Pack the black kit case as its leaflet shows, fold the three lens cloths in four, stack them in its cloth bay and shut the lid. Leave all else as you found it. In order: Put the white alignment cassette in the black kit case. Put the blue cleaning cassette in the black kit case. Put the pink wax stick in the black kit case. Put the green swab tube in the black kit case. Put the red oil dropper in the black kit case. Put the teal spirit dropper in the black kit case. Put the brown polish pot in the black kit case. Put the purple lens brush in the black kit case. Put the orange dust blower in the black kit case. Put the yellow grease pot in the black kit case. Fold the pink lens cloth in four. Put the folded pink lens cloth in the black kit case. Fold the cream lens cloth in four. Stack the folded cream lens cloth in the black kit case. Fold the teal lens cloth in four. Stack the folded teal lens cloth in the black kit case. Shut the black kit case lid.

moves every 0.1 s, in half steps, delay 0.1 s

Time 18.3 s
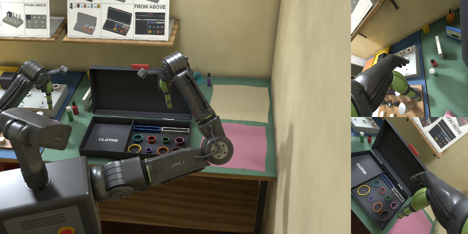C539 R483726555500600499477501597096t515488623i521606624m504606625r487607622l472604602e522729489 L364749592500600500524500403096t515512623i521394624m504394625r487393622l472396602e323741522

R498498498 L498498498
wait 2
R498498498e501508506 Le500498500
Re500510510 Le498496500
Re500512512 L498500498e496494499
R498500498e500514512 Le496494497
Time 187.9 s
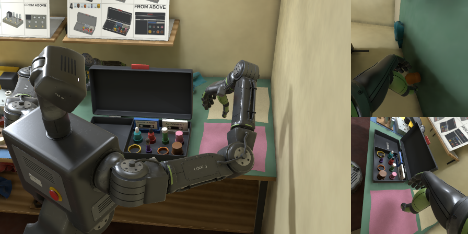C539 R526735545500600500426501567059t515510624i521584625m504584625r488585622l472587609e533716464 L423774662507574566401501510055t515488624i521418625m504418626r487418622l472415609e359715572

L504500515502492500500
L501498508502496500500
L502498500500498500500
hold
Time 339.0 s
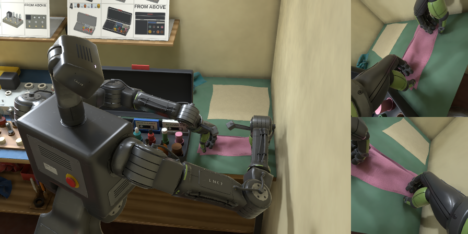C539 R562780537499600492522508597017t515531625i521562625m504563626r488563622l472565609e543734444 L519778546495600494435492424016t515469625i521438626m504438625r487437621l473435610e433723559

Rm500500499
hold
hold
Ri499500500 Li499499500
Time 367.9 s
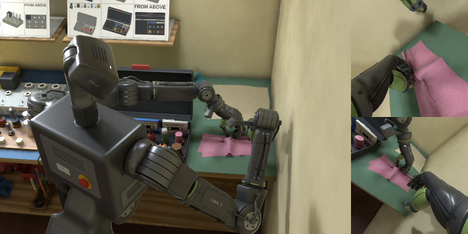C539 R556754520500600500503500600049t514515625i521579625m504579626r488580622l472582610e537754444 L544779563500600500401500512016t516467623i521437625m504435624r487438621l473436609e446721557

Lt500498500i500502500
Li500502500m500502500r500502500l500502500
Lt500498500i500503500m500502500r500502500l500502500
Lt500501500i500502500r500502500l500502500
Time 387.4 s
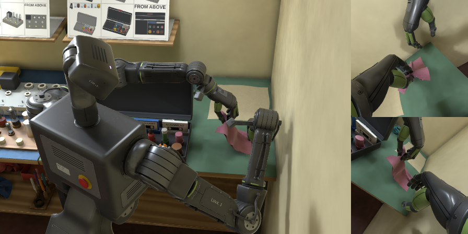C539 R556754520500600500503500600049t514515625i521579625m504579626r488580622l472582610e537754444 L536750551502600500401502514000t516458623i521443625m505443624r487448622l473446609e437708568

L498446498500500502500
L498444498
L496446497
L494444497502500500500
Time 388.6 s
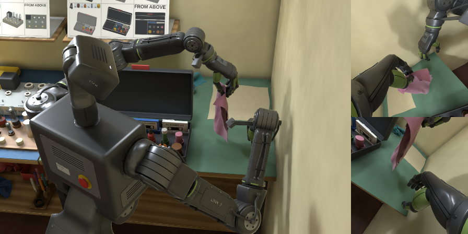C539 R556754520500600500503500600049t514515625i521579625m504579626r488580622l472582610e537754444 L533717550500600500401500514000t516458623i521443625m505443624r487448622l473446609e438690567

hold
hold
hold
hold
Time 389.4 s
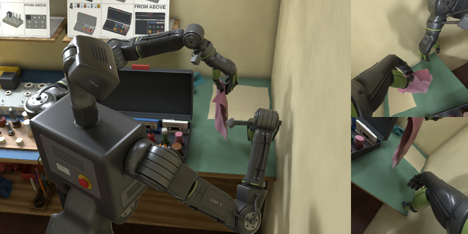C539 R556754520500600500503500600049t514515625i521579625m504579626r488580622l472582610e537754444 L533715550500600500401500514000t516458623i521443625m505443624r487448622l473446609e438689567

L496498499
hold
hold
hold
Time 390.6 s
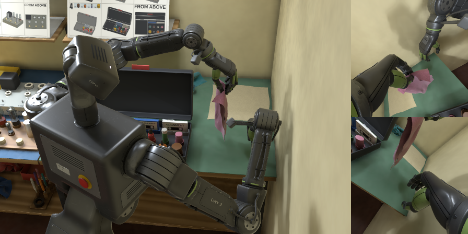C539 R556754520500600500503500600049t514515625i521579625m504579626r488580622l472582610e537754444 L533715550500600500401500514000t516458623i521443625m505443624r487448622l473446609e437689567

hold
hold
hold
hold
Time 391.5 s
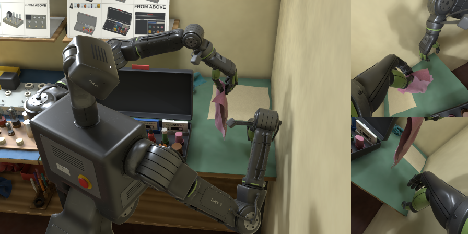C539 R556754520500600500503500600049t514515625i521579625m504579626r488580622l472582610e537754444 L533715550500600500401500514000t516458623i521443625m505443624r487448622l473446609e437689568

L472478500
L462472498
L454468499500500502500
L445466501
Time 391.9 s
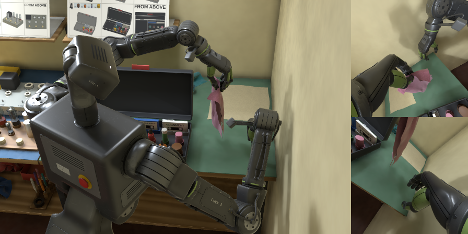C539 R556754520500600500503500600049t514515625i521579625m504579626r488580622l472582610e537754444 L527711550500600500401500514000t516458623i521443625m505443624r487448622l473446609e433687570

L439468502
L433474502
L427482503e446496524
L422488504e435496524
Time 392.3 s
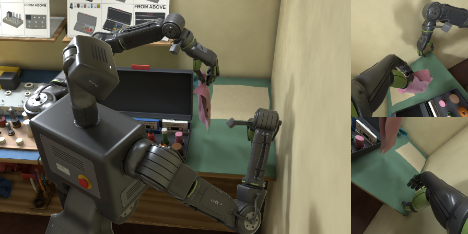C539 R556754520500600500503500600049t514515625i521579625m504579626r488580622l472582610e537754444 L515705550500600500401500513000t516458623i521443625m505443624r487448622l473446609e424685575

L420492506
L418494507
L418496507
L418498505
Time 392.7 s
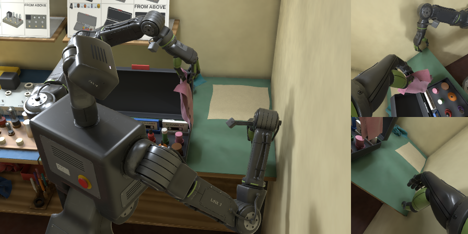C539 R556754520500600500503500600049t514515625i521579625m504579626r488580622l472582610e537754444 L498704552500600500401500513000t516458623i521443625m505443624r487448622l473446609e409686580

L418498505
L416498507
L416498507
L418496507
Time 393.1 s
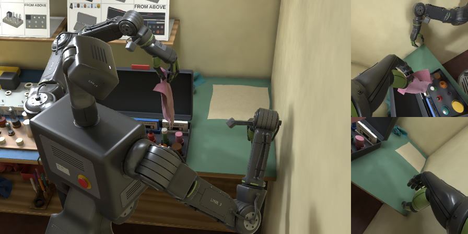C539 R556754520500600500503500600049t514515625i521579625m504579626r488580622l472582610e537754444 L481704553500600500401500513000t516458623i521443625m505443624r487448622l473446609e394688582

L418498505e424506494
L418498505e423506490
L418496505e421508485
L418496505e418510481
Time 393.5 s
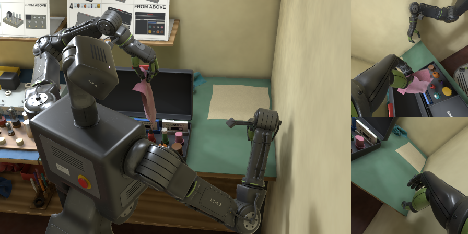C539 R556754520500600500503500600049t514515625i521579625m504579626r488580622l472582610e537754444 L464704555500600500401500513000t516458623i521443625m505443624r487448622l473446609e377690581

L420498506
L420498506
L422500506
L426502506
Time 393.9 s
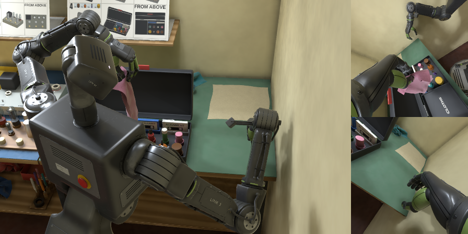C539 R556754520500600500503500600049t514515625i521579625m504579626r488580622l472582610e537754444 L446703556500600500401500513000t516458623i521443625m505443624r487448622l473446609e359692576

L430504507
L436506506
L441508505
L442510505
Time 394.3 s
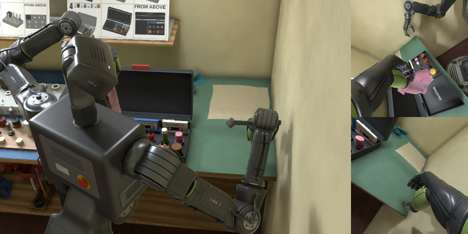C539 R556754520500600500503500600049t514515625i521579625m504579626r488580622l472582610e537754444 L431705558500600500401500513000t516458623i521443625m505443624r487448622l473446609e344695567

L446512506
L451514504
L455516503
L461522502
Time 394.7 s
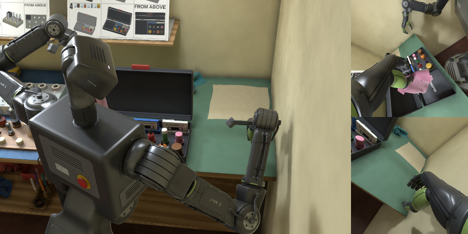C539 R556754520500600500503500600049t514515625i521579625m504579626r488580622l472582610e537754444 L420708560500600500401500514000t516458623i521443625m505443624r487448622l473446609e332695556

L467526503
L475528502
L480530501
L484532499
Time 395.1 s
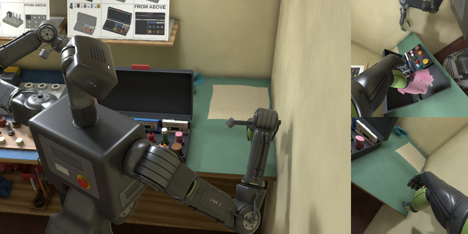C539 R556754520500600500503500600049t514515625i521579625m504579626r488580622l472582610e537754444 L412713561500600500401500514000t516458623i521443625m505443624r487448622l473446609e324694546

L488530500
L490524500
L492518499
L496512499
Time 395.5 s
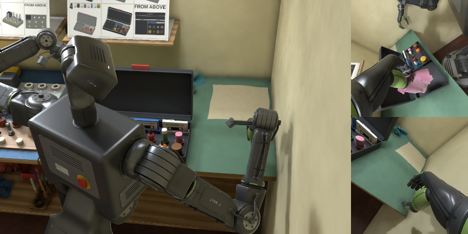C539 R556754520500600500503500600049t514515625i521579625m504579626r488580622l472582610e537754444 L409720561499600500401499514000t516458623i521443625m505443624r487448622l473446609e321693540

L496506499
L498502500
hold
hold
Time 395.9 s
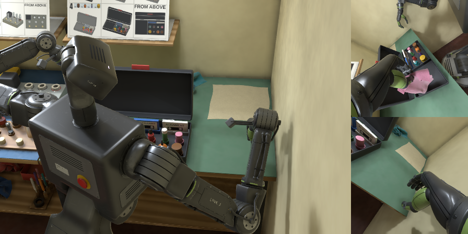C539 R556754520500600500503500600049t514515625i521579625m504579626r488580622l472582610e537754444 L409722561499600500401500514000t516458623i521443625m505443624r487448622l473446609e320693538

hold
hold
hold
L502498498
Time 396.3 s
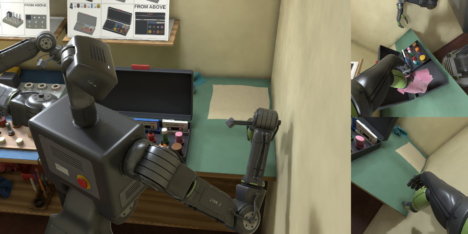C539 R556754520500600500503500600049t514515625i521579625m504579626r488580622l472582610e537754444 L409722561499600500401499514000t516458623i521443625m505443624r487448622l473446609e320693538

L504498499
hold
L500498498
hold
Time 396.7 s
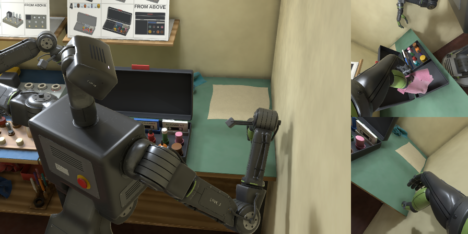C539 R556754520500600500503500600049t514515625i521579625m504579626r488580622l472582610e537754444 L409722561499600500401499514000t516458623i521443625m505443624r487448622l473446609e320693539

hold
hold
hold
hold
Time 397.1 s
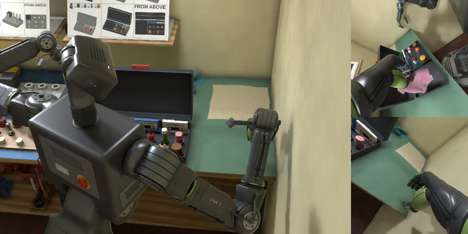C539 R556754520500600500503500600049t514515625i521579625m504579626r488580622l472582610e537754444 L409722561499600500401499514000t516458623i521443625m505443624r487448622l473446609e320693539

hold
hold
hold
hold
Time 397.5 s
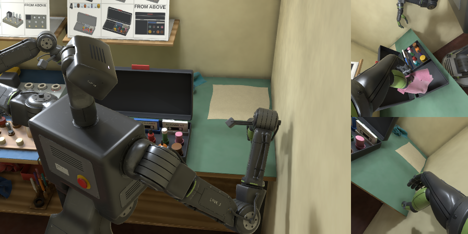C539 R556754520500600500503500600049t514515625i521579625m504579626r488580622l472582610e537754444 L409722561499600500401499514000t516458623i521443625m505443624r487448622l473446609e320693539

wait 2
L500498498500502500500
L500498498500504500500
L498500498500506500500
L498502500500510498500
L496504499500514498500
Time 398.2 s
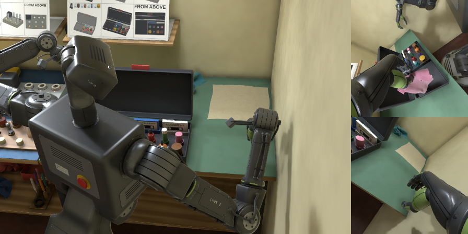C539 R556754520500600500503500600049t514515625i521579625m504579626r488580622l472582610e537754444 L409722561499600500401500516000t516458623i521443625m505443624r487448622l473446609e320693539

L496504497500514500500
L496504497500514500500
L498504500500516500500
L498504500500516500500
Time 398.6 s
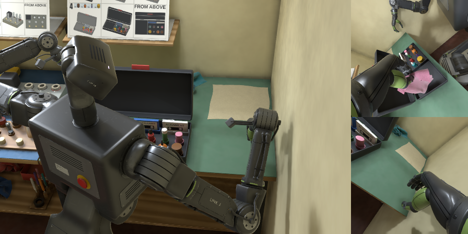C539 R556754520500600500503500600049t514515625i521579625m504579626r488580622l472582610e537754444 L408723561500600500403500526000t516458623i521443625m505443624r487448622l473446609e321693540

L498504500500514500500
L496504497500514500500
L496506497500514500500
L500508498500512500500
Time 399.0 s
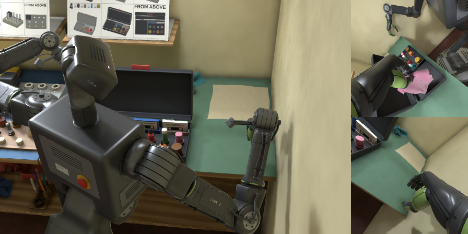C539 R556754520500600500503500600049t514515625i521579625m504579626r488580622l472582610e537754444 L408725561500600500407500537000t516458623i521443625m505443624r487448622l473446609e322694542

L502510498500510500500
L507512497500506500500
L509516495500504500500
L511518496
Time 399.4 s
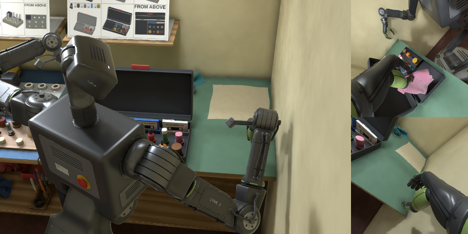C539 R556754520500600500503500600049t514515625i521579625m504579626r488580622l472582610e537754444 L408727561500600500410500544000t516458623i521443625m505443624r487448622l473446609e322694543

L513518496500498500500
L515518494500496500500
L519518495500494500500
L521518495502492500500
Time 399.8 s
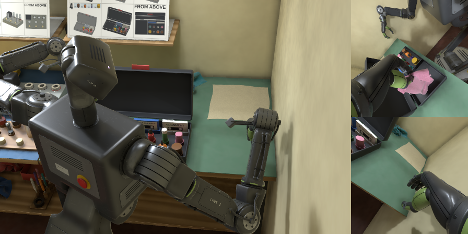C539 R556754520500600500503500600049t514515625i521579625m504579626r488580622l472582610e537754444 L411732561500600499410500543000t516458623i521443625m505443624r487448622l473446609e323694545

L521518495502492498500
L521520495500492498500
L521520495500492500500
L523518496500492500500
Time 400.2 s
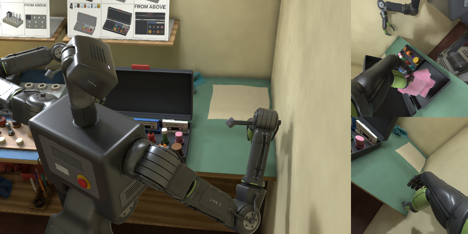C539 R556754520500600500503500600049t514515625i521579625m504579626r488580622l472582610e537754444 L415736560501600500408501538000t516458623i521443625m505443624r487448622l473446609e325695547

L523518496500492500500
L521520495500492500500
L521520495500492500500
L519516495500492500500
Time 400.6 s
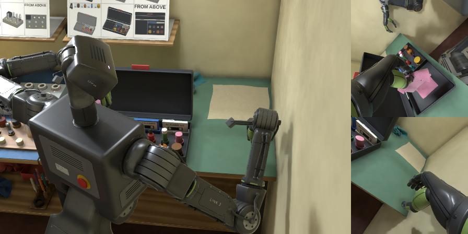C539 R556754520500600500503500600049t514515625i521579625m504579626r488580622l472582610e537754444 L420741559500600500405500532000t516458623i521443625m505443624r487448622l473446609e327696550

L517514495500494498500
L511510496502496498500
L507504497502496500500
hold
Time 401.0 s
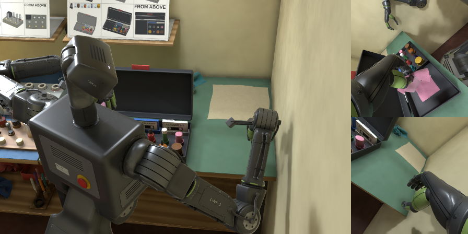C539 R556754520500600500503500600049t514515625i521579625m504579626r488580622l472582610e537754444 L424744559501600500404501528000t516458623i521443625m505443624r487448622l473446609e328697552

L500498498500500500500
hold
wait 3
L502500498
L504504499500498500500
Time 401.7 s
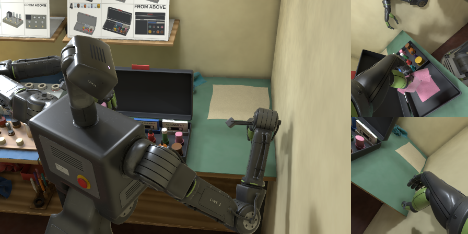C539 R556754520500600500503500600049t514515625i521579625m504579626r488580622l472582610e537754444 L424744559500600500404500527000t516458623i521443625m505443624r487448622l473446609e329698553

L509508497500496500500
L515512494500496500500
L519516495500494500500
L521518495500492500500
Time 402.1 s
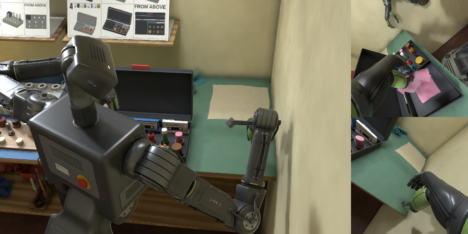C539 R556754520500600500503500600049t514515625i521579625m504579626r488580622l472582610e537754444 L426746558500600500403500525000t516458623i521443625m505443624r487448622l473446609e330699554

L521518495500492500500
L519518495500494500500
L519518495502494500500
L521518495502492500500
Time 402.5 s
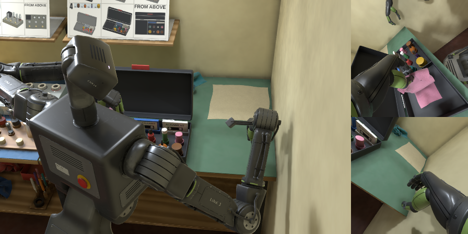C539 R556754520500600500503500600049t514515625i521579625m504579626r488580622l472582610e537754444 L431751558500600499402500520000t516458623i521443625m505443624r487448622l473446609e333701558

L519520495500492500500
L515520494
L509520497500496498500e509498507
L500520498e502496500
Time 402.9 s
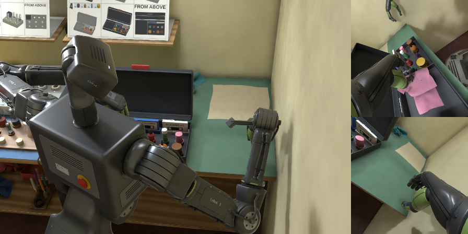C539 R556754520500600500503500600049t514515625i521579625m504579626r488580622l472582610e537754444 L435755557500600500401500515000t516458623i521443625m505443624r487448622l473446609e337704561

L494518501502498500500
L488520498
L486520500
L484518499
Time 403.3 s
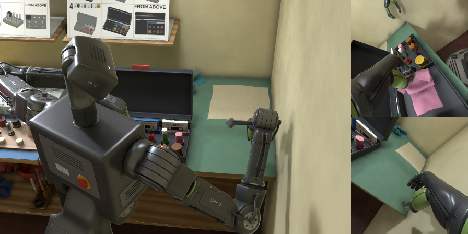C539 R556754520500600500503500600049t514515625i521579625m504579626r488580622l472582610e538754444 L434760558500600500401500514000t516458623i521443625m505443624r487448622l473446609e336704561

L482516501
L482516501
L482516501
L480514501
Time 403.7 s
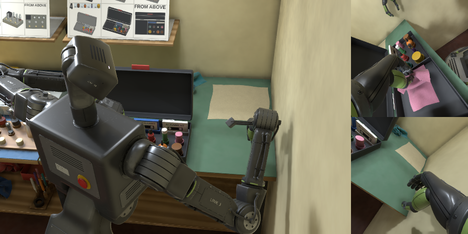C539 R556754520500600500503500600049t514515625i521579625m504579626r488580622l472582610e538754444 L431764558500600500401500514000t516458623i521443625m505443624r487448622l473446609e334703558

L480514501
L480514501
L482514499
L486512500
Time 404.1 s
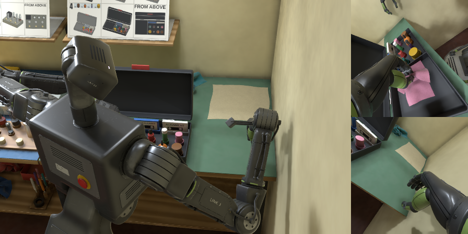C539 R556754520500600500503500600049t514515625i521579625m504579626r488580622l472582610e538754444 L427768559500600500401500514000t516458623i521443625m505443624r487448622l473446609e331702555

L490508500
L494504499
hold
hold
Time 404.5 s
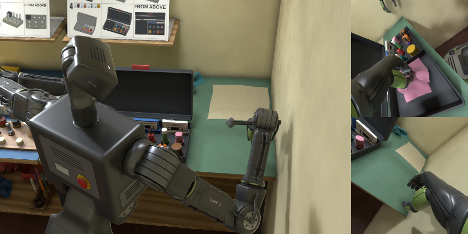C539 R556754520500600500503500600049t514515625i521579625m504579626r488580622l472582610e538754444 L424770559500600500401500514000t516458623i521443625m505443624r487448622l473446609e330701554

hold
L498498500
L496500499
L494502501
L494506501
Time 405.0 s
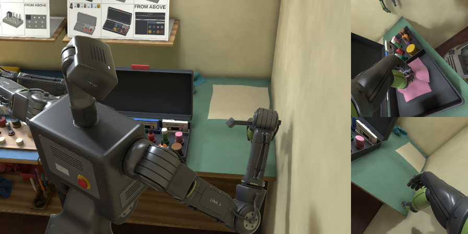C539 R556754520500600500503500600049t514515625i521579625m504579626r488580622l472582610e538754444 L424770559500600500401500514000t516458623i521443625m505443624r487448622l473446609e329701554

L491508503
L489508502
L489508502500498500500
L489508502
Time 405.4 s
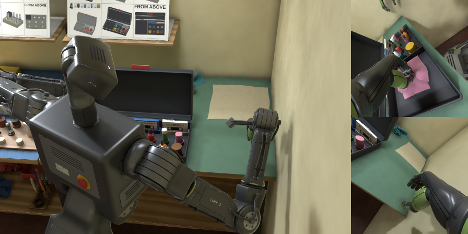C539 R556754520500600500503500600049t514515625i521579625m504579626r488580622l472582610e538754444 L422772560500600500401500514000t516458623i521443625m505443624r487448622l473446609e329700553

L489508502
L491506503
L496504501
L498500500
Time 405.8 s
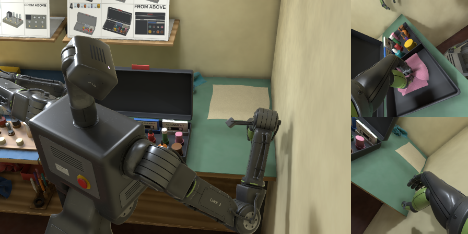C539 R556754520500600500503500600049t514515625i521579625m504579626r488580622l472582610e538754444 L420774561500600500401500513000t516458623i521443625m505443624r487448622l473446609e328700552

hold
L498498498
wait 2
L498498500t502480491i499514495m500505498
Lt503476488i499516493m500507497
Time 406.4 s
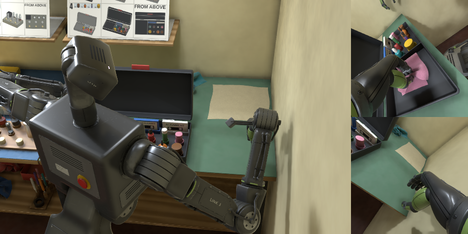C539 R556754520500600500503500600049t514515625i521579625m504579626r488580622l472582610e538754444 L420774561500600500401500513000t516458623i521443625m505443624r487448622l473446609e328700552

L496498499t502482492i499512495m500505498r500498500l499499500
L494498499t500499498i500502498m500498500r500493500l499493500
L492496499t499510501i501496500m500495501r500490500l499491500
L492496501498500498500t499512502i501494500m500494501l499491500
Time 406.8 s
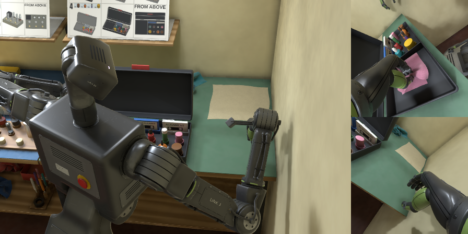C539 R556754520500600500503500600049t514515625i521579625m504579626r488580622l472582610e538754444 L419774561500600500401500513001t515458622i520443625m504442624r487444622l472442609e327699551

L492496501t500516502i501490501m500492501r500492500l500492500
L490496498t500509501r500494500l501494500
L490496498t500507500i500494500m500494500r500493500l501493500
L492494499t500504500i500496500m500495500r500494500l501495500
